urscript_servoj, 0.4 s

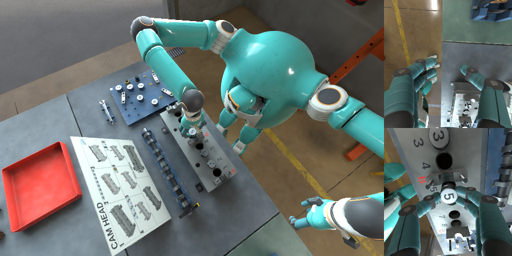R joints 114 55 -87 115 107 -79 105, 383 -81 136, 0 0 -100, 92 -39 0, 26, tips 0 -22 145, 12 22 146, -12 21 147. L joints 83 98 -51 111 -71 101 22, 380 384 211, 0 1 -100, 97 -26 -1, 46, tips 0 33 146, 12 -31 147, -12 -31 147. Torso joints 471. Base. Camera 597 123 822, -29 -29 -91, -68 73 -1
servoj([1.9956, 0.9597, -1.5104, 2.0152, 1.8709, -1.3856, 1.8260]) # right
rq_move(202) # right
set_thumb([0.000, -0.022, 0.145]) # right
set_index([0.012, 0.022, 0.146]) # right
set_middle([-0.012, 0.021, 0.147]) # right
servoj([1.4414, 1.7133, -0.8979, 1.9399, -1.2394, 1.7598, 0.3879]) # left
rq_move(162) # left
set_thumb([0.000, 0.033, 0.146]) # left
set_index([0.012, -0.031, 0.147]) # left
set_middle([-0.012, -0.031, 0.147]) # left
set_torso([0.471])
set_base([0.000, 0.000, 0.0000])

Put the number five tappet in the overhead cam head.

servoj([1.9773, 0.9406, -1.5211, 2.0068, 1.8458, -1.3700, 1.8315]) # right
rq_move(232) # right
set_thumb([0.000, -0.008, 0.141]) # right
set_index([0.012, 0.012, 0.144]) # right
set_middle([-0.012, 0.010, 0.143]) # right
servoj([1.4415, 1.7136, -0.8976, 1.9408, -1.2392, 1.7598, 0.3885]) # left
rq_move(161) # left
